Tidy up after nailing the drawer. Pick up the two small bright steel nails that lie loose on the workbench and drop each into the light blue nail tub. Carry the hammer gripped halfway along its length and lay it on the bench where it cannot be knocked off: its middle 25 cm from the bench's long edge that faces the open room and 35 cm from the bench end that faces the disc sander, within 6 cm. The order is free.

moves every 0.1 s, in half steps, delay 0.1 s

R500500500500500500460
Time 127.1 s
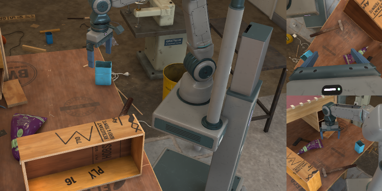C537 R471701572500600500455500411110e552634603

R492512503500502500460
R477530506500504500460
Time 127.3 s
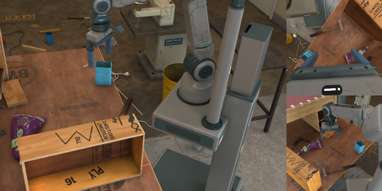C537 R471701572500600500455500411110e552634603

R459554511500508500500
R445574515500512500500
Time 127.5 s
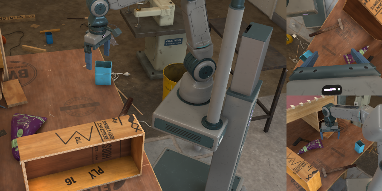C537 R468705573500600500453500412109e550634602

R439586517500514500460
R436588516500514500460
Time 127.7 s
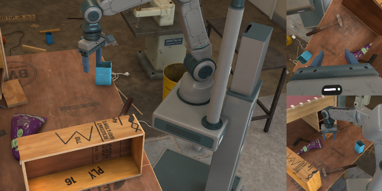C537 R462714574500600500449500414070e545636601

R435588517500514500463
R435586517499514503500
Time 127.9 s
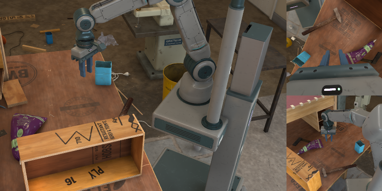C537 R455723576501600500444501417021e537639599

R435588517499514503500
R435588517501514502500
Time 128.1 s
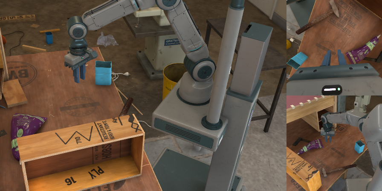C537 R448732578500600500440500420022e530643598

R435588517500512500500
R436588516498512501500
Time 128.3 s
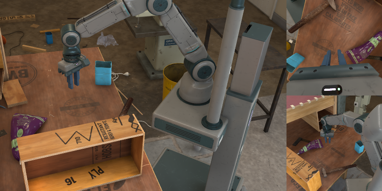C537 R441741579501600500436501423022e522648597

R436586516499514503500
R435586517501514502500
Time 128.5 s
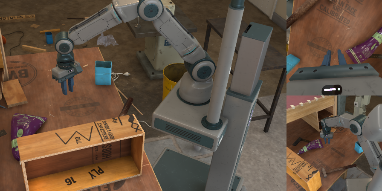C537 R435751581501600500433500426022e514654596

R436588516500512500500
R436588516498512501500
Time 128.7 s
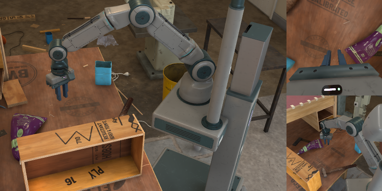C537 R428760583501600500429501429022e507661595

R443576516499512503500
R456560513501510502500
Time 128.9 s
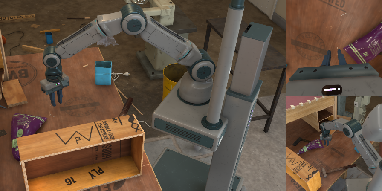C537 R421769584501600500426500432022e500669595

R473536506501508502500
R489514502
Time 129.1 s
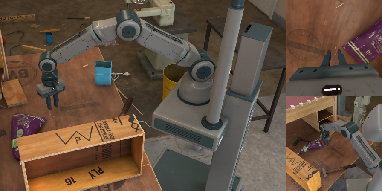C537 R417774586501600500424501435022e495676595

hold
R500498500
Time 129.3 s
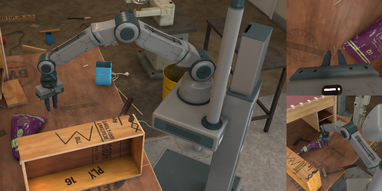C537 R416775586500600500423500436022e494678595

hold
R498512501
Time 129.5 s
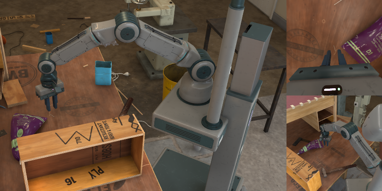C537 R416775586500600500423500436022e494678595

R498532501
R496544501497498499500
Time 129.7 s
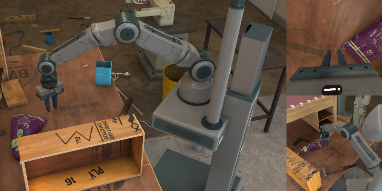C537 R416777586500600500423500436022e494678595

R496540501
R498528501
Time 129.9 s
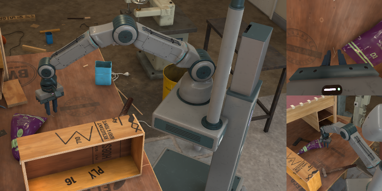C537 R415782586500600499424500435022e492681595

R500522500
R500514500
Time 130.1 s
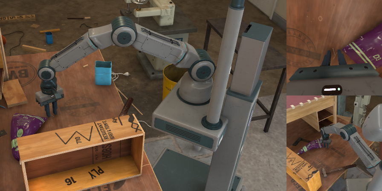C537 R415784586500600499424500435022e491683595

hold
hold
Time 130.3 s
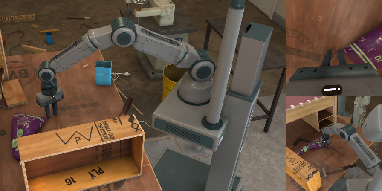C537 R415785586500600499424500435022e490684595

R501504502500500500478
hold
hold
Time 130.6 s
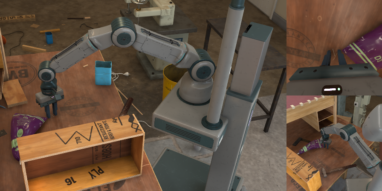C537 R415785586500600500424500435011e491684595

R501504502500500500509
hold
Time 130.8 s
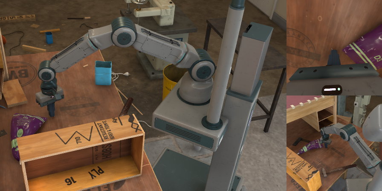C537 R415785586500600500424500435000e491683595

hold
hold
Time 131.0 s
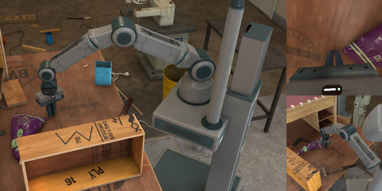C537 R415785586500600500424500435008e491683595

hold
R501488502500500500514
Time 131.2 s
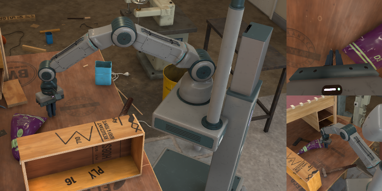C537 R415785586500600499424499435008e491683595

R501476502
R498476501
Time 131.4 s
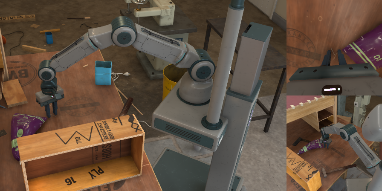C537 R415783586500600499424499435022e491683595

hold
hold
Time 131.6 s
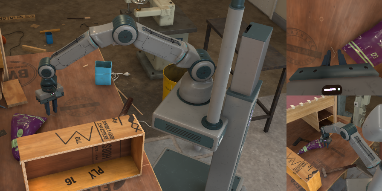C537 R415781586500600499424499435022e492681596

hold
R503500501500494500500
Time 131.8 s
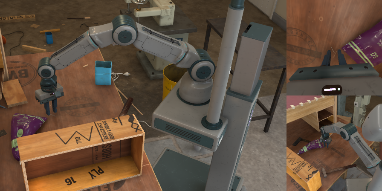C537 R415781586500600499424499435022e492681596

R503504501500486500500
R503506501502478499500
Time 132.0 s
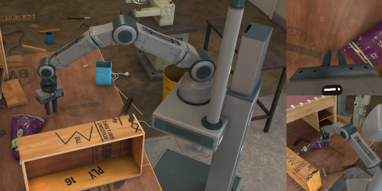C537 R415781586500600499426500433022e492681596

R503508501502476499500
R504508499500480500500
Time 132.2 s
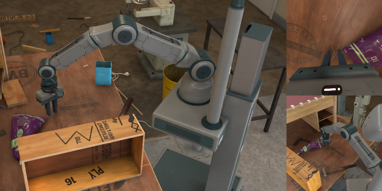C537 R416782586500600500432500427022e491682596

R504508499500486500500
R503510501500492500500
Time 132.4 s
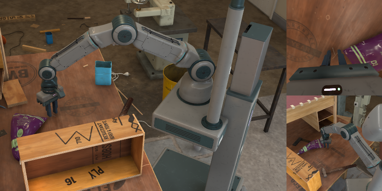C537 R416783586500600500437500423022e491682596

R501512502
R501510502
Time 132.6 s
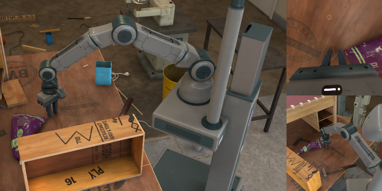C537 R416784586500600500439500421022e491682597

hold
R502502499
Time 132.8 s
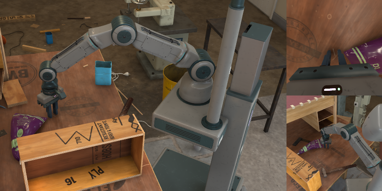C537 R416785586500600500439500421022e491683597

R500502500500500500478
hold
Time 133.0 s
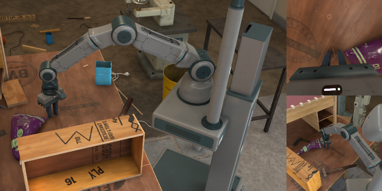C537 R416785586500600500438500421022e491683597

hold
hold
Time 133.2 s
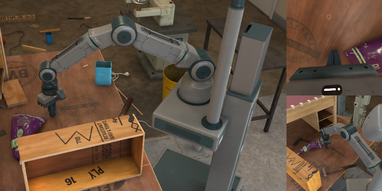C537 R416785586500600500439500421000e491683597

R501496502
R501476502
R500454500
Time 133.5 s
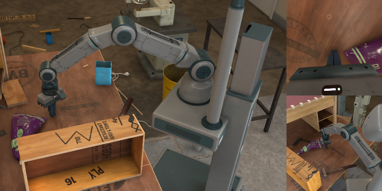C537 R416785586500600500439500421000e491683597

R500440500
R500442500
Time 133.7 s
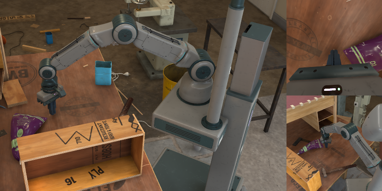C537 R416781586500600500438500421000e492680597

R500464500
hold
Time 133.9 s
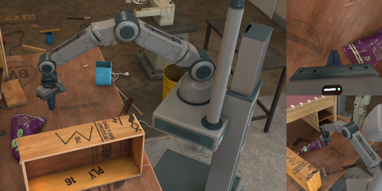C537 R416775586500600500438500421000e494677597

R500500500
hold
